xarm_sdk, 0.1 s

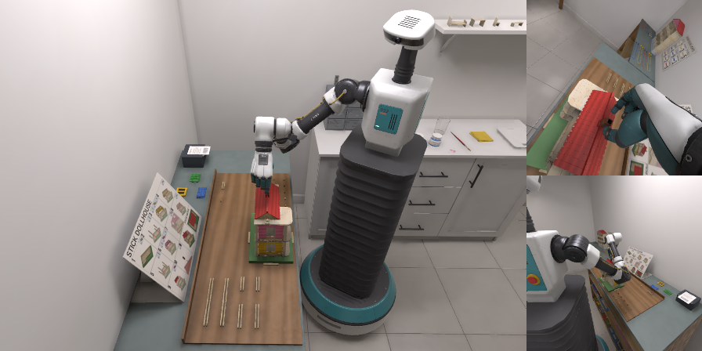R 456 -305 300, -4 -1 -100, 90 44 -4, 16, tips 16 25 124, 15 69 125, 6 44 72, -10 40 65, -22 38 59. Base. Camera 1265 153 1119, -67 -39 -63, -51 86 0
arm.set_servo_cartesian([455.7, -305.5, 300.2, -177.5, -0.7, 116.3])
arm.set_gripper_position(144)
arm.move_thumb(15.6, 25.2, 124.2)
arm.move_index(15.3, 68.8, 125.3)
arm.move_middle(6.4, 44.2, 72.4)
arm.move_ring(-10.1, 40.4, 65.4)
arm.move_little(-21.6, 38.4, 58.5)
base.move(0.0, 0.0, 0.0)

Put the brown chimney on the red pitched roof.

arm.set_servo_cartesian([458.1, -307.7, 325.7, -177.4, -0.7, 116.3])
arm.set_gripper_position(145)
arm.move_thumb(15.4, 25.4, 124.2)
arm.move_index(15.4, 68.7, 125.8)
arm.move_middle(6.4, 44.2, 73.8)
arm.move_ring(-10.2, 40.6, 65.6)
arm.move_little(-21.5, 38.6, 59.5)
base.move(-0.1, -0.1, 0.0)
